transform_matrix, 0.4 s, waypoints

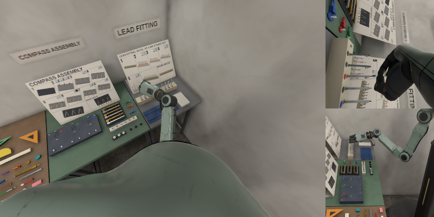R 645 271 928, 81 32 -48, -18 93 32, 0, tips 22 48 129, 25 64 131, 8 52 89, -13 48 80. Base. Head 14 56. Camera 98 18 1531, 54 14 -83, 25 -97 0
matrix: -0.552 -0.177 0.815 0.645 0.175 0.931 0.321 0.271 -0.815 0.320 -0.482 0.928; gripper: 0.000; thumb: 0.022 0.048 0.129; index: 0.025 0.064 0.131; middle: 0.008 0.052 0.089; ring: -0.013 0.048 0.080
base: 0.000 0.000 0.000
head: 0.250 0.980

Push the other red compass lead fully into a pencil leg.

matrix: -0.878 -0.045 0.477 0.644 0.112 0.949 0.295 0.271 -0.466 0.312 -0.828 0.927; thumb: 0.026 0.071 0.114; index: 0.030 0.042 0.115; middle: 0.008 0.052 0.082; ring: -0.013 0.048 0.074
